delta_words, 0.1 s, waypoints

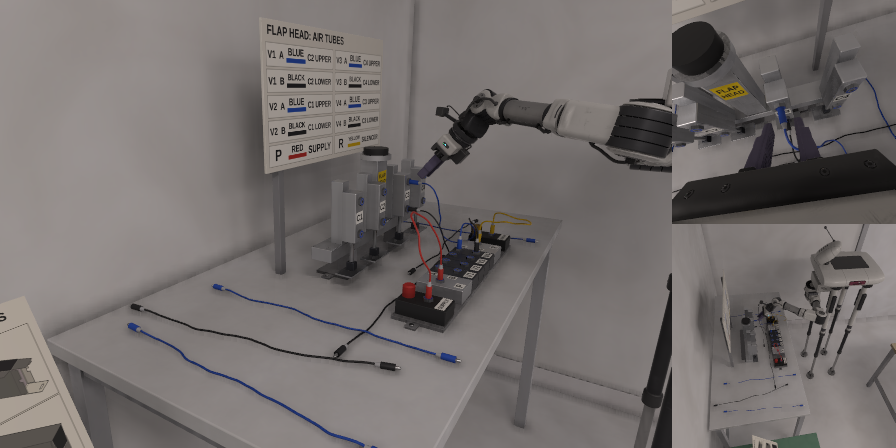R 235 216 1205, -54 76 37, 56 0 83, 29. Base. Camera 1300, 0 28 96, 100 -1 0

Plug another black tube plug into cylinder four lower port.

R right 30 up 11 away 3 cw 9 B500500500
